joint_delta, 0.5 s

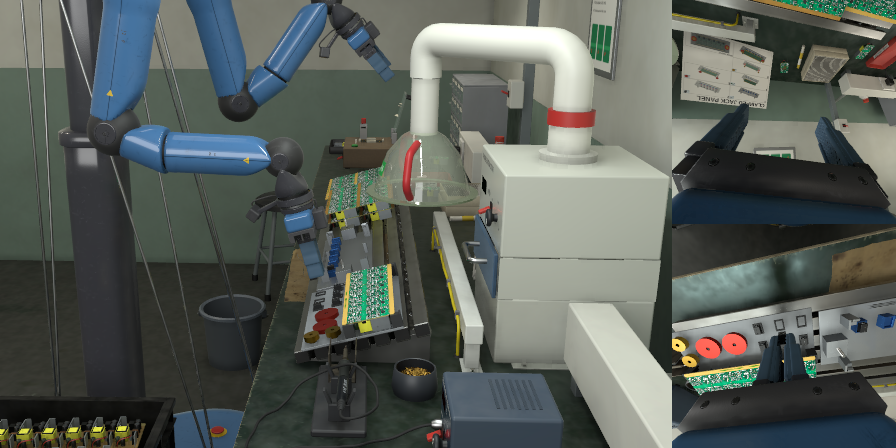R joints 4 -20 109 1 -73 -4, 362 -232 102, 26 -1 -97, 0 100 -1, 9. L joints 14 6 139 0 -103 -14, 502 323 428, 64 16 -75, -6 98 16, 94. Torso joints 803. Base. Camera 452 -1659 608, -3 96 -28, 100 4 0

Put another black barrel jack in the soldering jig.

R255536502441448751497 L501500500501500500500 B500500500
